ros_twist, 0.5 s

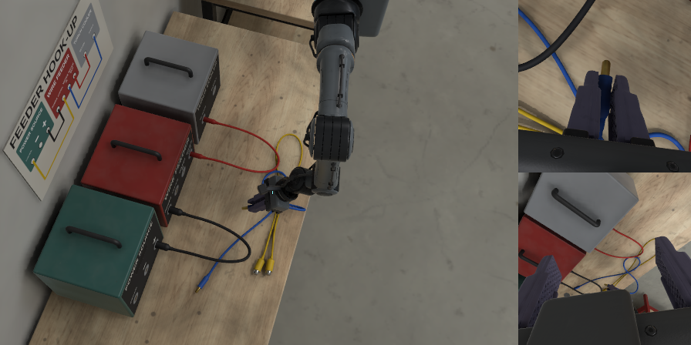R 454 60 552, 2 13 -99, -81 -57 -9, 94. L 224 552 117, 64 8 -76, 13 -99 0, 14. Base. Camera 205 1256 1913, 1 -41 -91, -100 -6 2

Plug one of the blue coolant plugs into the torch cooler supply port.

right_twist: {linear: {x: 0.000, y: 0.000, z: 0.000}, angular: {x: 0.00, y: 0.00, z: 0.00}}
right_gripper: {position: 0.094}
left_twist: {linear: {x: 0.047, y: -0.271, z: 0.001}, angular: {x: -0.09, y: -0.10, z: -0.24}}
left_gripper: {position: 0.000}
cmd_vel: {linear: {x: 0.000, y: 0.000}, angular: {z: 0.000}}
